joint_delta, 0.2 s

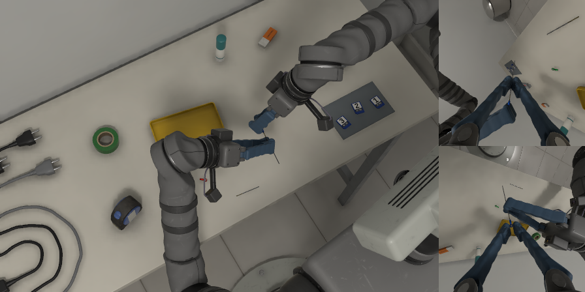R joints 86 37 -77 129 -126 98 -134, 409 -27 179, 17 33 -93, -31 91 27, 6. L joints 22 10 -18 120 -145 128 139, 370 -24 134, -22 -83 -51, 75 19 -64, 0. Camera 38 414 1388, 29 -26 -92, -59 -80 4

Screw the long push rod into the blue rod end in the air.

R525475479499474541546494 L507513482530479487565499
